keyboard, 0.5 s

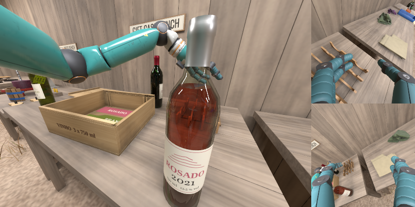R 345 -256 -175, 43 43 79, 68 42 -60, 126, tips 0 -75 146, 12 74 147, -12 74 147. L 203 45 399, 79 61 -7, 9 -22 -97, 59, tips 0 44 146, 12 -32 147, -12 -32 147. Base. Head 44 21. Camera 254, 0 35 94, 100 0 0

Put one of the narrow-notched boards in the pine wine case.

L> a18 f49 w69 k3 q25 j16 x25 thumb 0 -12 -1 index 0 4 -1 middle 0 4 -1
